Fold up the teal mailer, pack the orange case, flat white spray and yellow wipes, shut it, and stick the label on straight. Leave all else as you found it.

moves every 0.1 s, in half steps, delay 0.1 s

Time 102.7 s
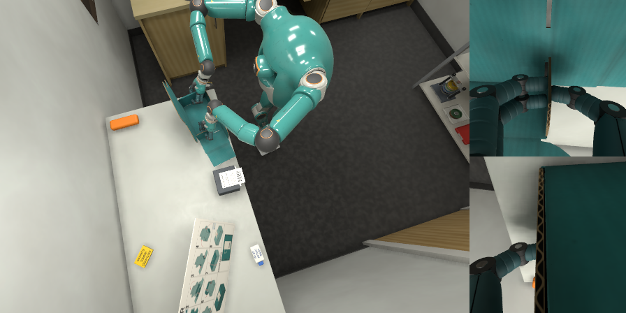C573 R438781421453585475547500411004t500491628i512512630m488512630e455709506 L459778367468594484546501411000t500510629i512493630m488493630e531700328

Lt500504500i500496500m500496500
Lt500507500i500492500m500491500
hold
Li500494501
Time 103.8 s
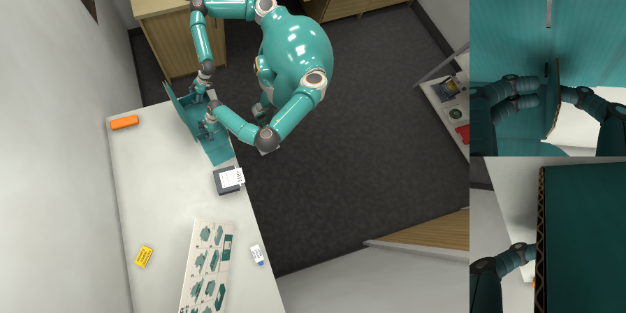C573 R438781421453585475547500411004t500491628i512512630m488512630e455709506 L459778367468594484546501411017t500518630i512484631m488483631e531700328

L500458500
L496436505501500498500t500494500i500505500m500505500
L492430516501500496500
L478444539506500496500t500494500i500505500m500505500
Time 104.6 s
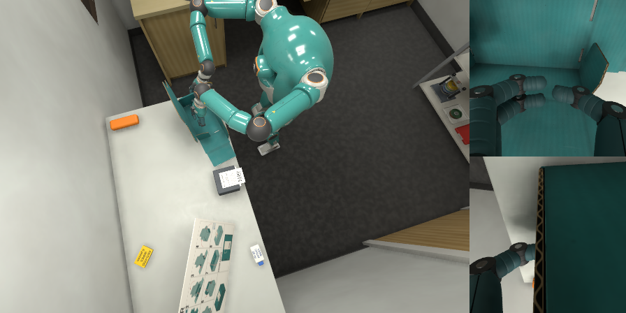C573 R438781421453585475547500411004t500491628i512512630m488512630e455709506 L450762383477597494545506411006t500514630i512491631m488491631e522694338

L448504590516502489500t500496498i500502499m500502499
L447502590516502489500t500490495i500506496m500506496
L447504590516502489500t500494500i500502500m500502500
L457512572513502492500t500496501i500501501
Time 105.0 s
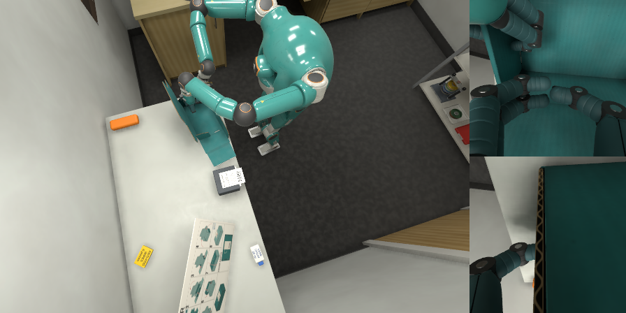C573 R438781422453585475546500411004t500491628i512512630m488512630e456709506 L439762404487599507545512411000t500509627i512496629m488496629e510699355

L475526542508500496500t500498502
L490528516t500497498i500503498m500503498
L497516503t500490493i500509494m500509494
Lt500485488i500514491m500514491e501494498
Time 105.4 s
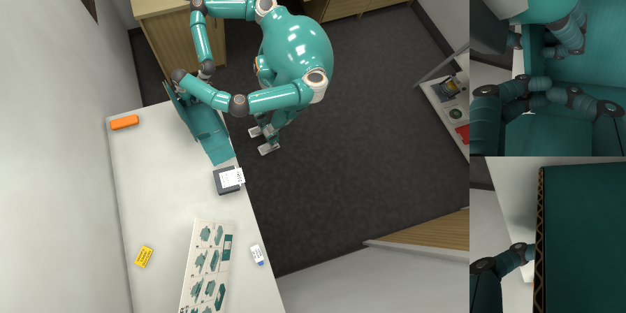C573 R439781422453585475547500412004t500491628i512512630m488512630e456709506 L434767412490599512545515412000t500506628i512498629m488497629e504705368

Lt500488492i500510494m500510494
Lt500494497i500505498m500505498
Lt500500501i500499500m500499500
Rt500514490 Lt500503501i500497501m500497501
Rt500510493i500489494m500490495 L500504500t500503501i500497501m500497501
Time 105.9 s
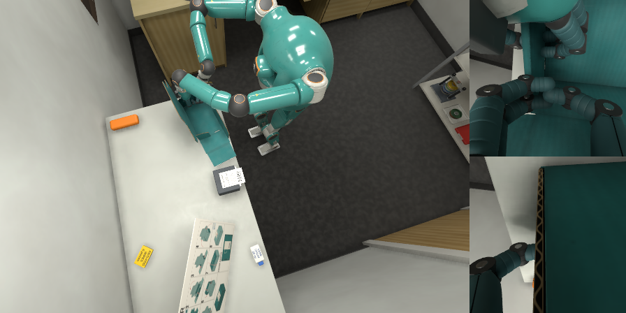C573 R438781422453585475547500412004t500491628i512512630m488512630e455709506 L434767412489599512545515412000t500504628i512498629m488498629e504704368

R500502500t500507496i500492496m500493497 L500510500
Rt500505497i500494497m500494498 L500514500i500499500
Rt500504498i500495498m500496498 L500516500
Rt500503498i500496498m500497498 L500520500m500501500
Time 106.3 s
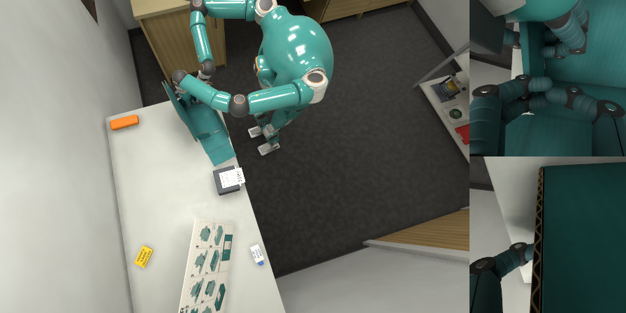C573 R439781422453585475547500411004t500490629i512512630m488512631e455709506 L434768412489599512545516412000t500506628i512497629m488496630e505705368

R499500497t500502498i500497498m500497498 L501524498t500500501i500500501
R499500497 L499528497
Rm500498499 L499532497499500497500t500499500
R498500499t500502498i500498498 L499538496
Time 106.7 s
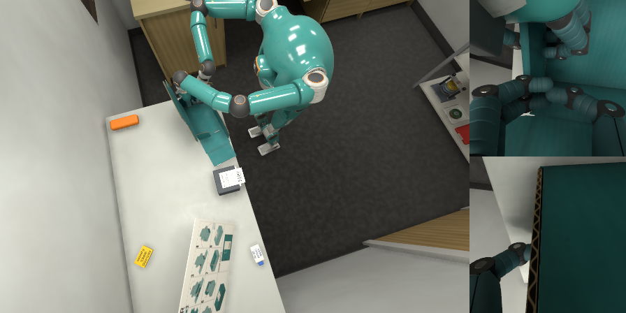C573 R439781422453585475547500411006t500489629i512512630m488512630e456710506 L434769413488598513545517412000t500506628i512498628m488497629e505705368

Ri500498499 L499542496t500499500i500500502
Rm500499499 L499542496
Ri500499499
hold
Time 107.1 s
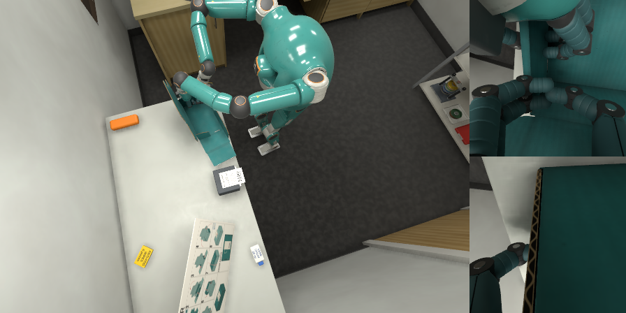C573 R439781422453585475547500412006t500488629i512512630m488512630e456710506 L434769413488598515544519412000t500506628i512498627m488498628e505706367

Rt500503499 Li500499502
Rm500499500
Li500499503
Rt500503498i500498499
Rt500507496i500495498m500495498 L500518494
Rt500511493i500492496m500492496 L502488494
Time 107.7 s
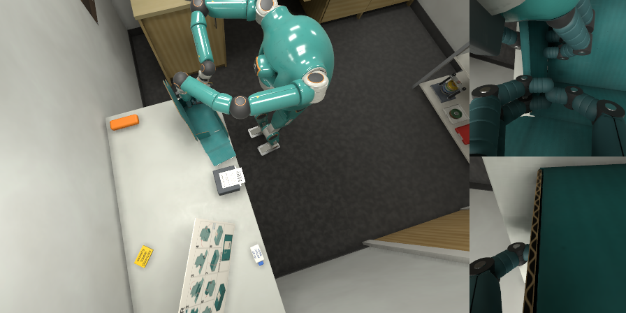C573 R439781422453585475547500412006t500489629i512512630m488512631e455710506 L434769413488598515544519412000t500506628i512498627m488498628e505706367

Rt500511493i500491496m500491495 L499460497
L500436500i500501500
R501498504499506502500t500511494i500491496 L520450477499506504500e515464467
R502500511500514500500 L543482449500514506500e533478420
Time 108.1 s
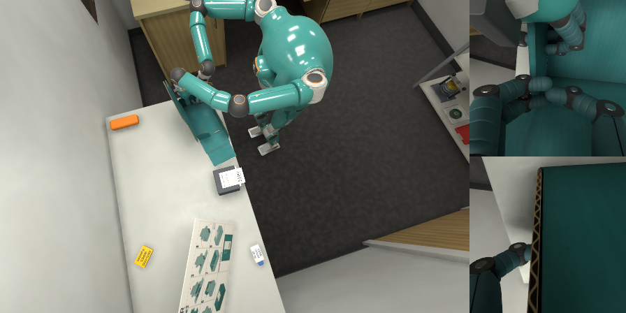C573 R438781422453585475546500411004t500490628i512511630m488511630e455710506 L434760412489599513544516412000t500506628i512497630m488497630e506700364

R502502513502516501500t500511493 L553502431500516506500e543492403
R502502513502516501500 L555504430501516504500e548498407
R501500515500518500500 L555500432501518504500e555498413
R501500515500518500500 L554500434502518507500e558498421
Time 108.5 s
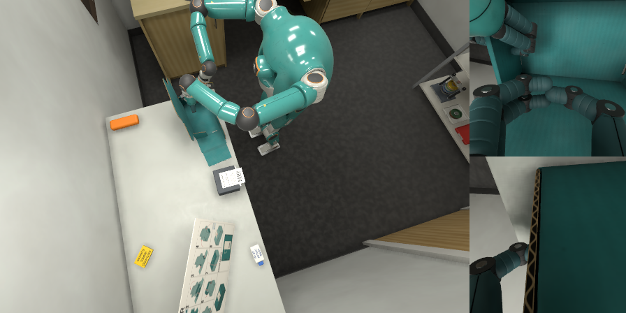C573 R439781424451585481537500407004t500490629i512512630m488512630e455710506 L444759399486598514534518408000t500506628i512497630m488497630e514699348

R501502515500518500500 L557502433502516507500
R502502513500516500500 L555502432501516504500
R503502509500510500500 L536504455499512502500
hold
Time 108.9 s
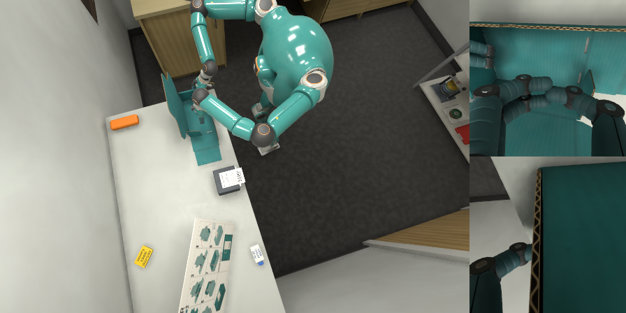C573 R439781428448585487524500403004t500490629i512512630m488512630e455710505 L457758383482597517519520404000t500506629i512497630m488497630e529698330

L500502500
hold
hold
R500502500
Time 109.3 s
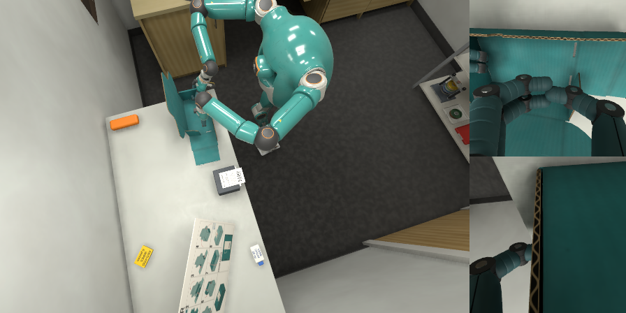C573 R439781428448585488523500403004t500490629i512512630m488512630e455711505 L458758383482597517518520404000t500506628i512497630m488497630e530698330

hold
L498504499
hold
hold
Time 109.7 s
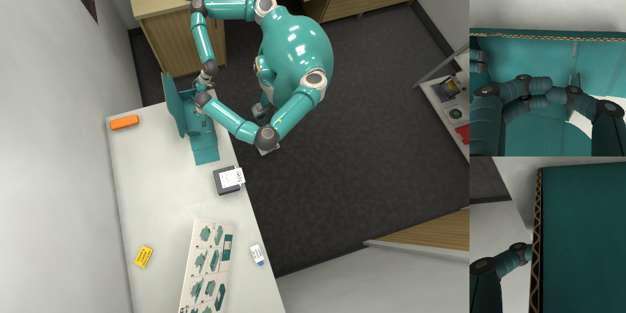C573 R439781428448585488523500403004t500490629i512512630m488512630e455711505 L458759382482597517518520404000t500506628i512497630m488497630e529699330

hold
Rt500507496i500494497m500494497 L516506489
Rt500501500i500499500m500499500 L533510477
Rt500499500i500501500m500501500 L539510473
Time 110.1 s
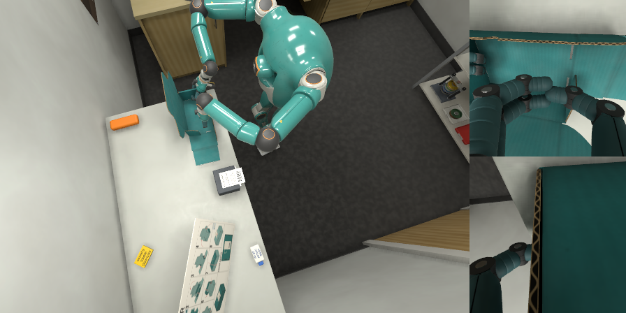C573 R439781428448585488523500403005t500490629i512512630m488512631e455711505 L461760380482597517519520404000t500506628i512497630m488497630e533699327

Rt500497500i500503500m500503500 L537508472502498501500
Rt500497499i500504499m500504499 L536508474
Rt500492501i500506500m500506500 L536510474
Rt500490500i500508500m500507500 L537512472
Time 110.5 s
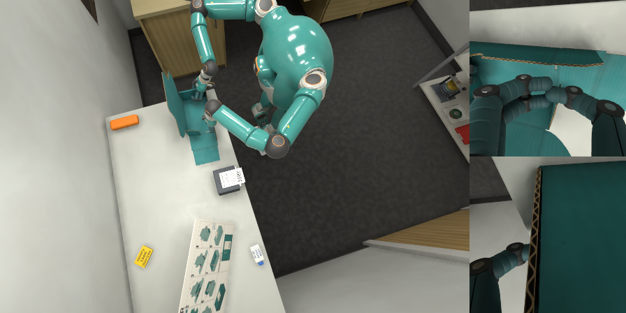C573 R439781428448585488523500403013t500486629i512516630m488516630e455711505 L469762374481597517519521404000t500506628i512497630m488497630e541699321

R500498500i500505500 L537510472e538492481
R500488500i500503500 L538508475
R500474500 L538508475
R500458500 L536512474501498498500
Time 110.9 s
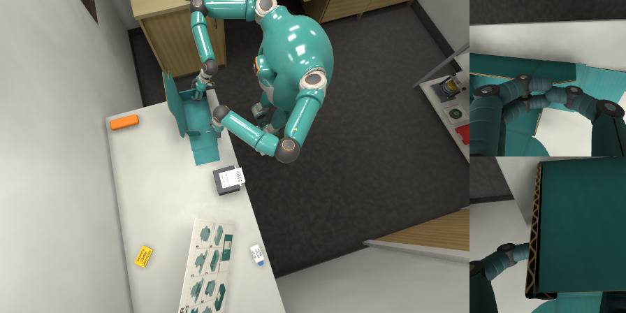C573 R439778428448585488523500403026t500478629i512521630m488521631e455709506 L478764368481597517519521404000t500506628i512497630m488497630e550698317

R500442500 L535508472
R500436500 L537508472
R499442496501500496500t500501501 L536510476
R497466478503500484500t500504499i500498500m500497499 L520512486
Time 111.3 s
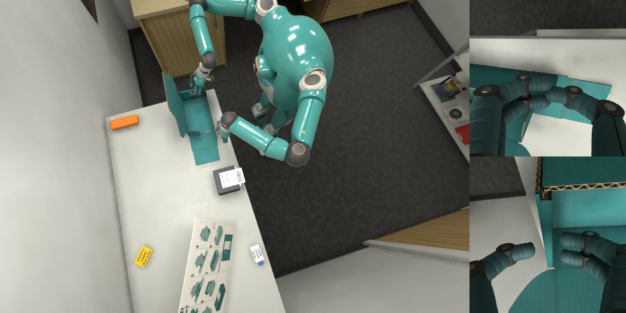C573 R439765428449585488523500403027t500477629i512521630m488521631e456702507 L486765363482597517520521404000t500506628i512497630m488497630e559698313

R493492458503500472500t500502500m500498500 L506514494
R493504447503498465500t500504498i500497499m500497498 L499518497
R491502444501496465500t500507497i500494498m500494498 L498518499
R493502445501496465500t500501500i500499500m500499500 L498514499
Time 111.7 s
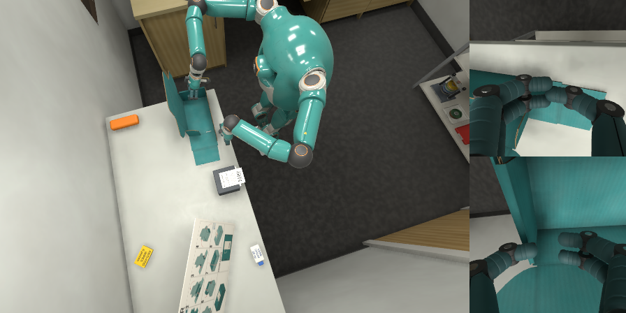C573 R438764419468594489524497403021t500481628i512519630m488519630e455702501 L486768362482597517520521404000t500506628i512497630m488497630e560699313

R495506447501498465500t500498501i500501501m500501501e501510441 L500514500
R496518454501498466500 L500516500
R494532460501498473500t500497501m500502501 L500516500
R494552475501498485500t500499501 L497514501
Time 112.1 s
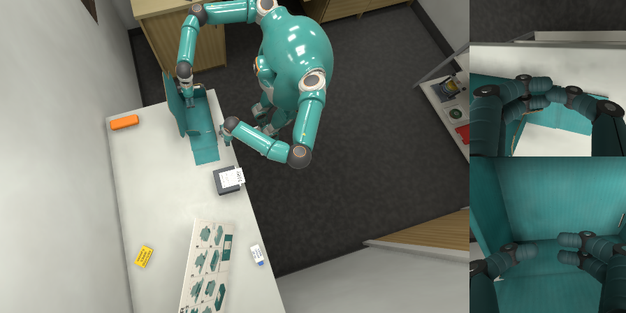C573 R437768407496599490524491403021t500480629i512519630m488519630e456706485 L486772362482597517520521404000t500506628i512497630m488497630e559701313

R495574490502500494500 L500516500
R496584499501500498500 L500516500
R496580501 L500516500
R498556499 L500516500
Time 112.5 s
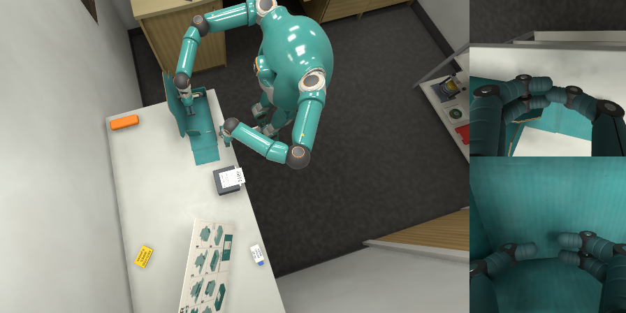C573 R437783406499600491525492403022t500480629i512519630m488519631e457714482 L486775362482597517520521404000t500506628i512497630m488497630e559702313

R498530499 L500516500
R500522500 L498516499e495500503
R500528500 L498516499
Rt500498503 L496508499
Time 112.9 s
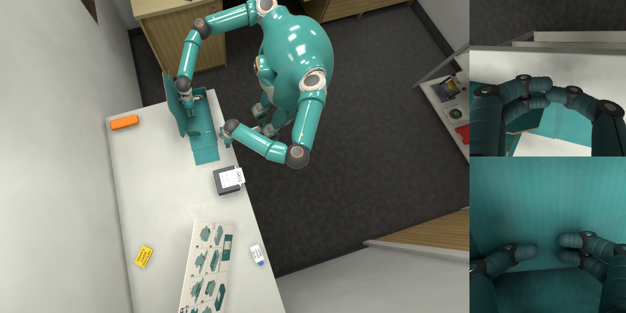C573 R436787406498600491524491403021t500481626i512519629m488519630e458718481 L486779362482597517520521404000t500506628i512497630m488497630e558703313

R502526501501500498500t500498505i500501502
Rt500498505i500501502 L497500497
Rt500501503i500499501m500498500
Rt500504501i500497500m500496499
Rt500505500i500495499m500495498
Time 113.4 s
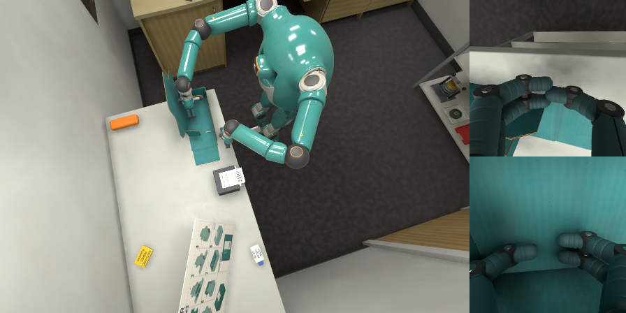C573 R436787406498600491524492403021t500481626i512519629m488519630e458718481 L486780362482597517520521404000t500506628i512497630m488497630e558704313

L494496498
L494494498
Rt500501503i500499502m500500501 L494496498
Rt500500503i500501502m500501501
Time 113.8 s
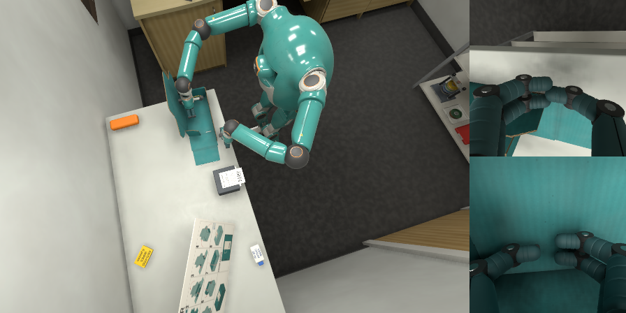C573 R436788406498600491524492403014t500484624i512515627m488514628e458718481 L486779362482597517520521404000t500506628i512497630m488497630e558704313

Rt500499504m500502502
Rt500498504i500502503m500503502
Rt500497504i500503503 L493500496
Rm500504502 L475500487
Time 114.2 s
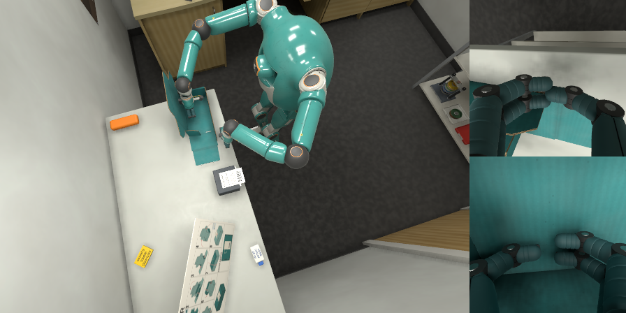C573 R436788406498600491524492403014t500484625i512515627m488515628e458718481 L485779361482597517520521404000t500506628i512497630m488497630e557704313

L454500480
L447500476
Rt500496505 L446500478
L445500488499500497500
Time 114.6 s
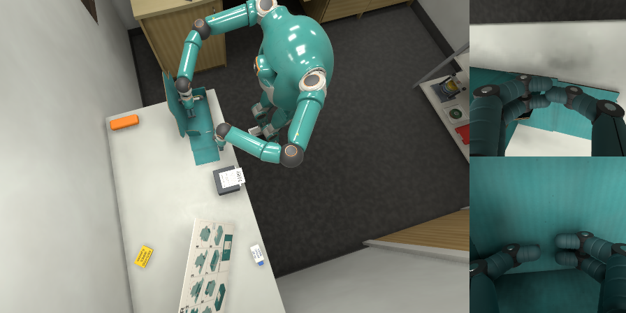C573 R436788406498600491524492403014t500484625i512515627m488516628e458718481 L475779357482597518520521404000t500506628i512497630m488497630e551706316

L442500502499500496500
L443500512501498496500
Ri500504503 L448500523502498494500
L456502531500500494500
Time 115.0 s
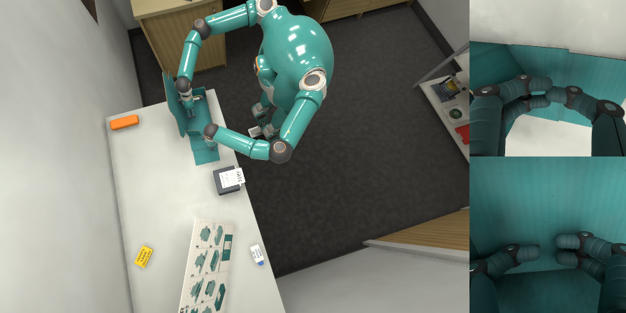C573 R436788406498600491524492403014t500484625i512515627m488516628e458718481 L464779359486597518521521405000t500506629i512497630m488497630e540708321

L459502539500500494500e449500533
Re500504500 L468502546502500494500e455498533
L479502550502500494500
L493502552500500494500
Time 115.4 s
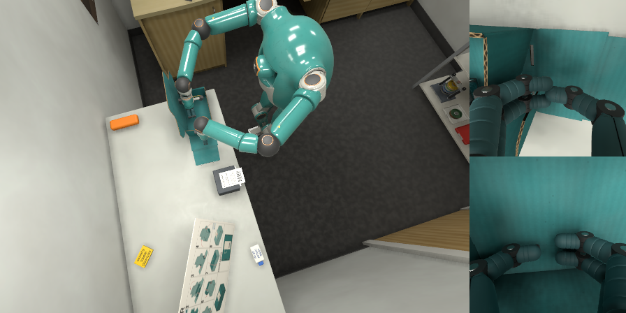C573 R436788406498600491524492403014t500484625i512515627m488516628e458717481 L457779369490598520522521405000t500506629i512497630m488497630e530709328

L505502554500500494500
L514500551500500494500
L519502542502500494500
L515504524
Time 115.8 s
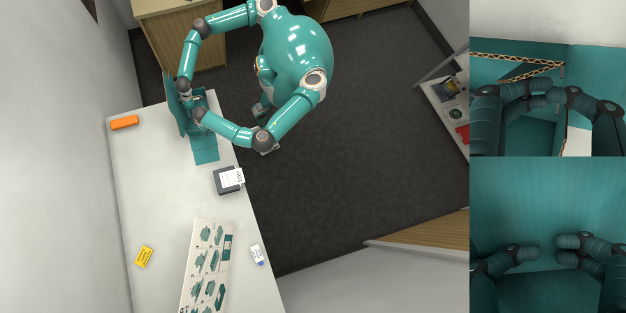C573 R436788406498600491524492403014t500484625i512515627m488516628e458717481 L460779380495598520523521405000t500506629i512497630m488497630e527709331

L504502506
hold
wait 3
L498504499
hold
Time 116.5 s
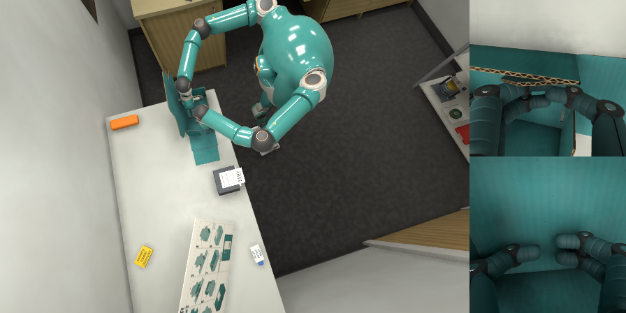C573 R436788406498600491524492403014t500484625i512515627m488516628e458717481 L461779381495598520523521405000t500506629i512497630m488497630e527709331

L500504500
hold
hold
L496502494
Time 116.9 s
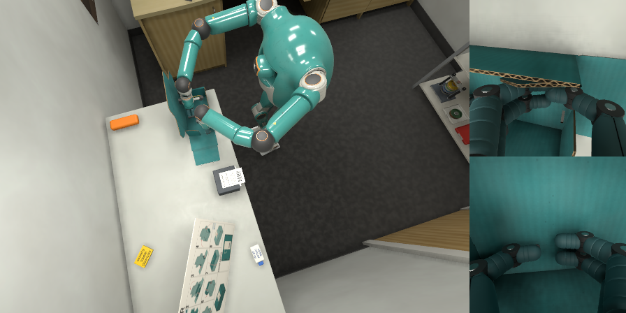C573 R436788406498600491524492403014t500484625i512515627m488516628e458717481 L461779381495598520523521405000t500506629i512497630m488497630e527709331

L487502475499500502500
L477502454498500506500
L481502445497500508500t500507502i500493502m500493502
L490500442498500506500t500520505i500483504m500483504
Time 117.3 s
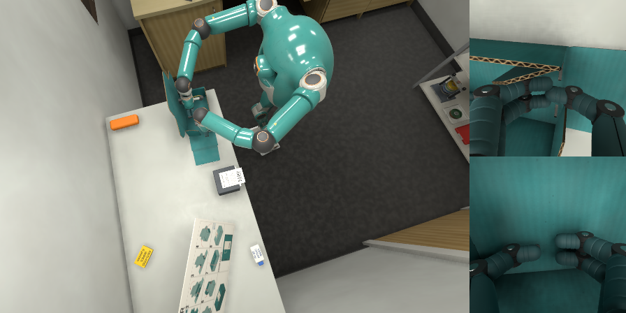C573 R436788406498600491524492403014t500484625i512515628m488516628e458717481 L459779376493598520523521405000t500506629i512497630m488497630e528710330

L503498442498500506500t500526505i500471505m500470504e529490476
L512496445498500506500t500524503i500474503e535486472
L519490449498500506500i500482501m500482501
L522490455
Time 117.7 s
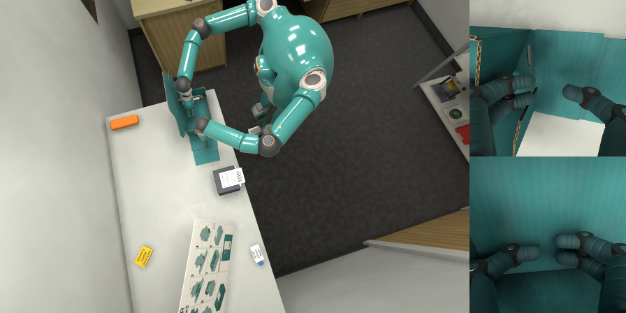C573 R436788406498600491524492403014t500484625i512515627m488516628e458717481 L460778363488598518522520405044t500532634i512471635m488470635e536708324

L512490460497500497500
L504494463496500494500
L500494464496500492500
L500494464496500492500
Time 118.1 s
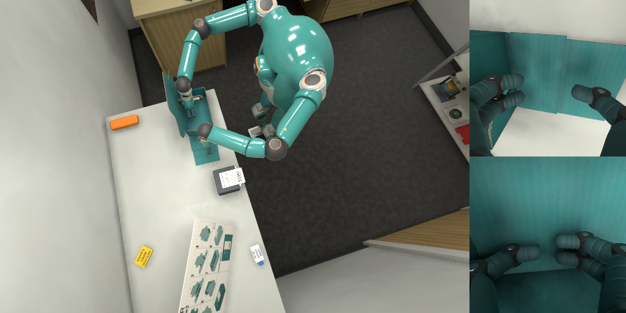C573 R436788406498600491524492403014t500484625i512515628m488516628e458717481 L463776354490598516522518404054t500536633i512465634m488465635e539706322

L499496466496500492500
L497498465496500492500
L495502465496500494500
L494508460494500494500
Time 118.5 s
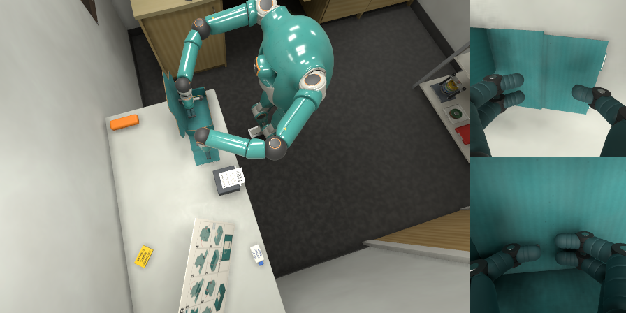C573 R436788406498600491524492403014t500484625i512515628m488516628e458717481 L463775347494599514523515404054t500536633i512465634m488465635e538706323

L492530449493500496500
L487550445492500497500
L491552465e489520509
L494540487e492512506
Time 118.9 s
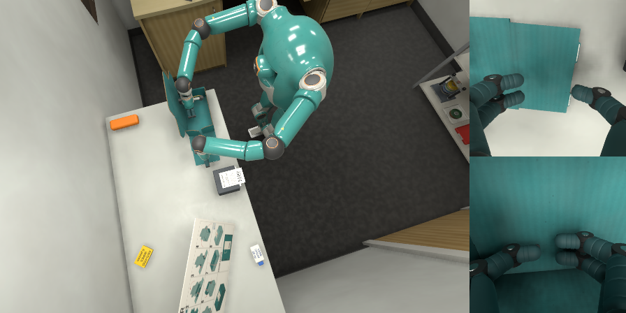C573 R436788406498600491524492403014t500484625i512515627m488516628e458717481 L461781337498600509523509403054t500536633i512465634m488465635e536709324

L496528499
L498520499
L498508499
Lt500499500
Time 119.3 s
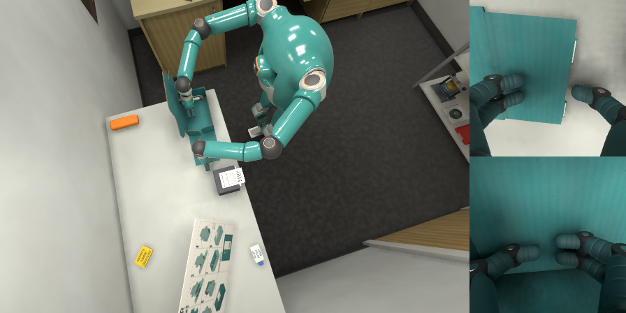C573 R436788406498600491524492403014t500484625i512515628m488516628e458717481 L461787335498600508523508403054t500536633i512465634m488465635e535711325

L498506499
hold
L497506501t500501501
L496506507
L494506513t500502502
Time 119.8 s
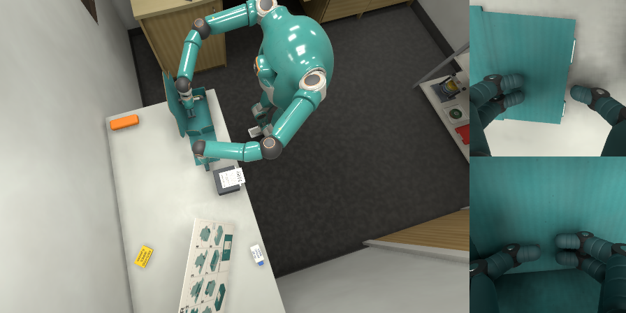C573 R436788406498600491524492403014t500484625i512515628m488516628e458717481 L461787335498600508523508403053t500535632i512465634m488465635e534711325

L492506516
L492506516t500501502
L494506517
L495506515504500499500
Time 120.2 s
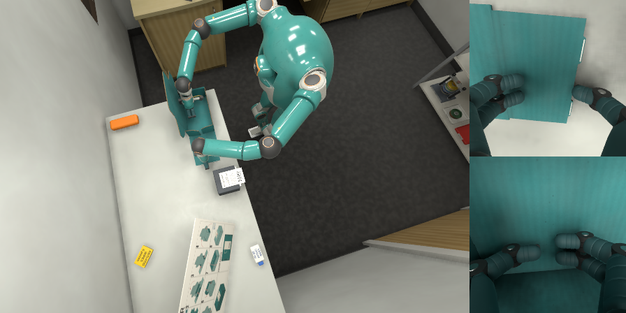C573 R436788406498600491524492403014t500484625i512515628m488516628e458717481 L460786338498600507523508403055t500538633i512465634m488465635e533711326

L495500509514500503500
L497492503523500506500t500496501
L498488499530500506500t500494500
L499484497532500506500t500494499
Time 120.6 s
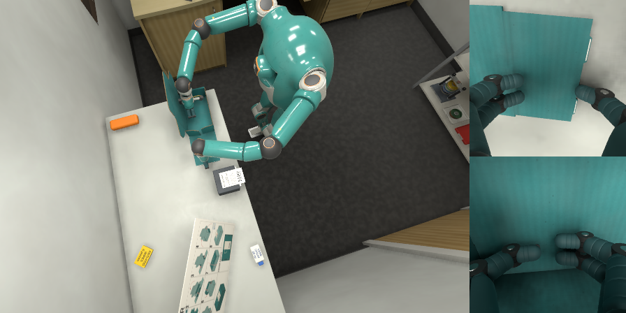C573 R436788406498600491524492403014t500484625i512515627m488516628e458717481 L460785339496599515524516404058t500540635i512465634m488465635e535712325

L499482497533500507500t500493498
L498478499533502509500t500493498
L499476504529502508500t500493498
L497472509521500505500t500492498
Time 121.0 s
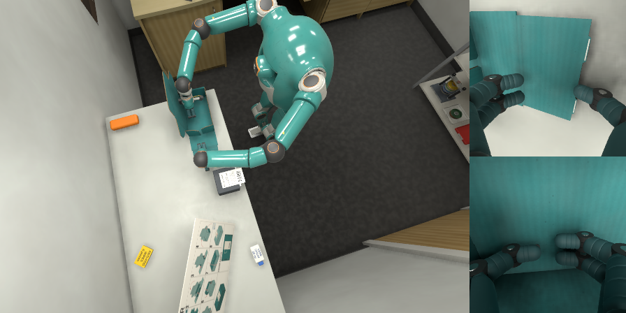C573 R436788406498600491524492403014t500484625i512515627m488516628e458717481 L460781338491592537522538410057t500539635i512465634m488465635e539715322

L494466519508500501500
L490462530496500499500t500491498e496470501
L488462540491500497500t500491498
L488470542489502496500t500495499i500504496m500504496
